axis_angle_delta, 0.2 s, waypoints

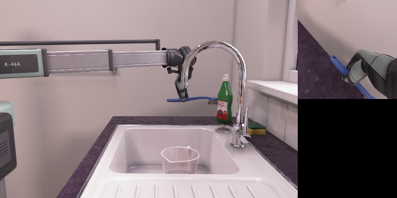R 458 -759 1014, 3 -17 -98, 98 19 0, 17, tips 17 30 124, 16 64 125, 3 62 125, -12 57 120. Camera -770 -629 1228, 98 3 -17, 3 -100 0

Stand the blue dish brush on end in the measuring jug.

position: -10.2 9.4 0.9; rotation: 0.65 -0.11 -0.75 17.2; gripper: 0.3; thumb: 0.2 3.8 -1.8; index: 0.4 -2.5 -1.0; middle: 0.1 -0.8 -0.4; ring: 0.0 -0.2 0.0
